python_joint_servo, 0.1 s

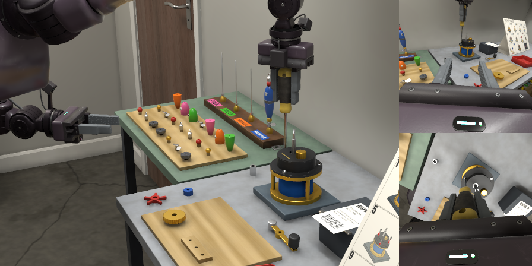R joints 126 53 -139 84 -73 22 -76, 517 -415 232, 0 -1 -100, 18 -98 1, 33. L joints -28 30 -38 121 -13 11 1, 297 -77 159, 50 -87 1, -87 -50 0, 49. Torso joints 780. Base. Camera -629 -1207 693, 69 63 -36, 67 -75 -4
right.servo_j([2.196, 0.924, -2.428, 1.462, -1.279, 0.387, -1.319])
right.gripper.move(0.033)
left.servo_j([-0.486, 0.532, -0.657, 2.107, -0.232, 0.184, 0.025])
left.gripper.move(0.049)
torso.move(0.780)
base.move(0.000, 0.000, 0.000)

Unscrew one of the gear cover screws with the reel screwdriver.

right.servo_j([2.177, 0.929, -2.413, 1.448, -1.279, 0.386, -1.821])
right.gripper.move(0.000)
left.servo_j([-0.485, 0.531, -0.657, 2.105, -0.232, 0.184, 0.025])
